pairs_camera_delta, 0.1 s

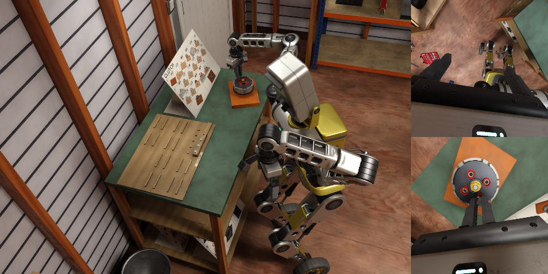R 178 -334 2135, 15 74 66, -73 53 -42, 11. L 197 138 1272, 10 66 75, -24 -71 66, 110. Base. Camera 1527, -10 -66 -75

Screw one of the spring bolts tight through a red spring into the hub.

R: position x=+0 y=+1 z=+1 rotation rx=+0.1 ry=+0.2 rz=-0.1 grip=-4 | L: position x=+0 y=+0 z=+0 | base forward=+0 left=+0 turn_left=+0.0
